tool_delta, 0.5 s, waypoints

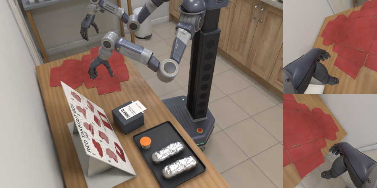R -387 804 1499, 9 99 12, -70 15 -70, 79, tips 15 0 125, 21 94 126, 4 95 125, -12 94 122, -28 95 107. L -254 792 1033, 15 99 -6, 94 -16 -29, 80, tips 15 0 125, 21 -94 126, 4 -95 125, -12 -94 122, -28 -95 107. Base. Camera 916, -4 67 74, 100 6 0

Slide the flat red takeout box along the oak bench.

R489537565507498472497t500501499i500499500m500497500r500499500l500500500 L481447574494497527497t500499499i500501500m500503500r500501500l500500500 B500500500
